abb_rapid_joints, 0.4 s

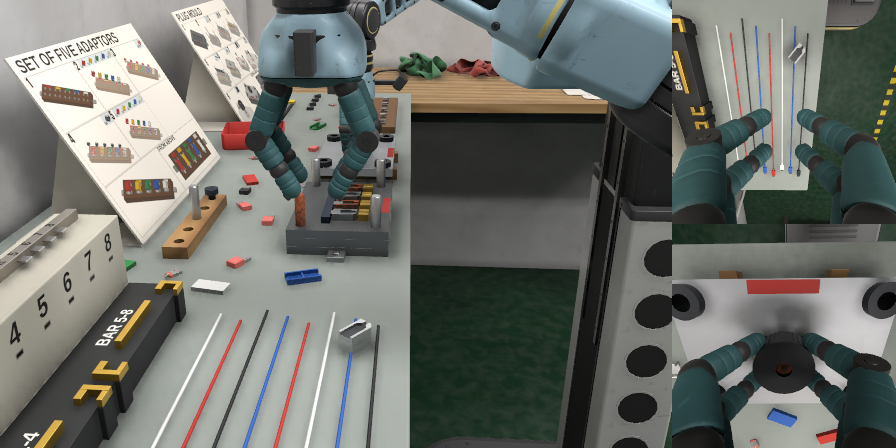R joints 76 71 -98 133 72 -78 -25, 338 -231 52, 0 0 -100, 1 100 0, 30, tips 19 -23 129, 19 23 130, -19 24 131, -19 -24 131. L joints -29 70 51 123 85 -116 18, 323 440 214, 0 0 -100, -100 1 0, 21, tips 19 19 131, 19 -19 131, -19 -19 131, -19 19 131. Torso joints 740. Base. Camera 250 968 392, 10 -92 -39, -99 -10 -2
T_ROB_R: MoveAbsJ [76.2,70.7,-98.0,132.7,72.0,-77.8,-25.3], vmax, fine, tool0;
T_ROB_R: g_MoveTo 29.9;
T_ROB_R: Set_thumb [19.2,-22.9,129.5];
T_ROB_R: Set_index [18.6,23.2,130.3];
T_ROB_R: Set_middle [-18.6,24.4,130.6];
T_ROB_R: Set_ring [-18.6,-24.5,130.6];
T_ROB_L: MoveAbsJ [-29.3,70.1,50.6,122.8,85.2,-115.6,18.2], vmax, fine, tool0;
T_ROB_L: g_MoveTo 21.4;
T_ROB_L: Set_thumb [18.6,18.7,131.0];
T_ROB_L: Set_index [18.6,-18.9,131.0];
T_ROB_L: Set_middle [-18.6,-18.9,131.0];
T_ROB_L: Set_ring [-18.6,18.8,131.0];
Set_torso [739.7];
Set_base [0.0,0.0,0.0];

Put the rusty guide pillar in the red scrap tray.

T_ROB_R: MoveAbsJ [76.4,70.6,-97.8,132.8,72.4,-78.3,-25.2], vmax, fine, tool0;
T_ROB_R: g_MoveTo 15.4;
T_ROB_R: Set_thumb [18.4,1.9,118.6];
T_ROB_R: Set_index [18.6,-15.6,108.3];
T_ROB_R: Set_middle [-18.6,-15.5,108.6];
T_ROB_R: Set_ring [-18.6,16.2,107.6];
T_ROB_L: MoveAbsJ [-22.8,67.7,41.3,122.3,86.1,-112.6,24.1], vmax, fine, tool0;
T_ROB_L: g_MoveTo 21.9;
T_ROB_L: Set_thumb [18.6,19.0,131.1];
T_ROB_L: Set_index [18.6,-19.0,131.1];
T_ROB_L: Set_middle [-18.6,-19.0,131.1];
T_ROB_L: Set_ring [-18.6,19.0,131.1];
Set_torso [740.6];
